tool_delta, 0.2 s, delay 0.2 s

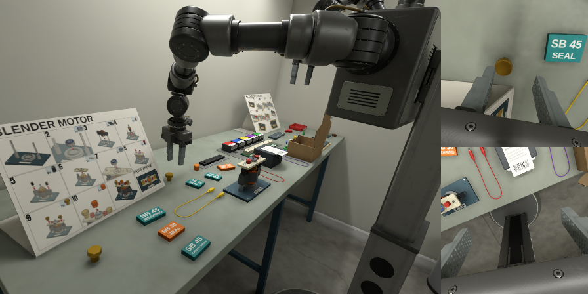R 343 32 1052, 0 100 0, 73 0 69, 110. L -130 358 843, 0 100 0, 81 0 -59, 48. Base. Camera 447, 4 32 95, 99 -11 0

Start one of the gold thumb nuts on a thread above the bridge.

R500500500 L488485518501500500500 B500500500
